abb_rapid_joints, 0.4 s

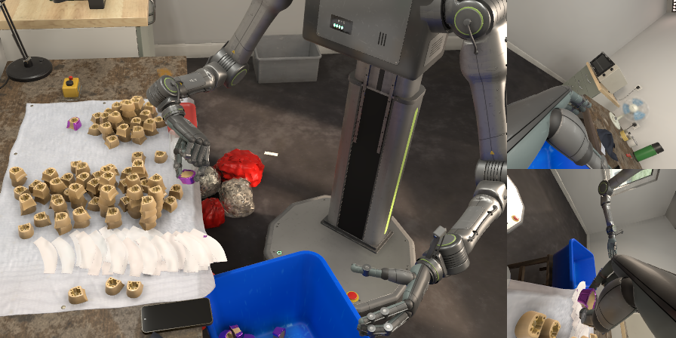R joints 6 24 103 -104 77 73, 553 -243 851, 58 28 -77, -26 95 15, 22, tips 18 27 148, 18 82 149, 8 53 75, -12 49 67, -26 49 61. L joints 0 26 93 83 -16 34, 655 360 914, 61 -79 -8, -78 -62 9, 114, tips 18 13 147, 25 -124 148, 5 -124 149, -15 -125 145, -33 -123 122. Torso joints 807. Camera 1425 634 1915, -61 -46 -65, -62 78 3
T_ROB_R: MoveAbsJ [6.1,23.8,103.2,-104.4,76.8,73.4], vmax, fine, tool0;
T_ROB_R: g_MoveTo 22.3;
T_ROB_R: Set_thumb [18.0,27.4,147.9];
T_ROB_R: Set_index [17.9,81.9,149.2];
T_ROB_R: Set_middle [7.6,53.1,75.3];
T_ROB_R: Set_ring [-12.2,49.1,67.4];
T_ROB_R: Set_little [-25.9,48.8,61.3];
T_ROB_L: MoveAbsJ [-0.1,25.8,92.7,82.6,-16.3,34.2], vmax, fine, tool0;
T_ROB_L: g_MoveTo 114.2;
T_ROB_L: Set_thumb [17.9,12.6,147.0];
T_ROB_L: Set_index [25.1,-124.1,148.4];
T_ROB_L: Set_middle [4.7,-124.5,149.1];
T_ROB_L: Set_ring [-14.9,-125.3,144.7];
T_ROB_L: Set_little [-33.4,-123.0,122.4];
Set_torso [807.4];

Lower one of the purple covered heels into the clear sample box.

T_ROB_R: MoveAbsJ [-5.5,33.5,108.6,-91.4,59.3,81.9], vmax, fine, tool0;
T_ROB_R: g_MoveTo 7.3;
T_ROB_R: Set_thumb [18.8,37.4,146.2];
T_ROB_R: Set_index [19.2,71.1,147.0];
T_ROB_R: Set_middle [7.7,53.6,74.8];
T_ROB_R: Set_ring [-12.3,50.1,66.7];
T_ROB_R: Set_little [-25.8,49.8,60.3];
T_ROB_L: MoveAbsJ [-0.1,25.7,92.6,82.4,-16.3,34.4], vmax, fine, tool0;
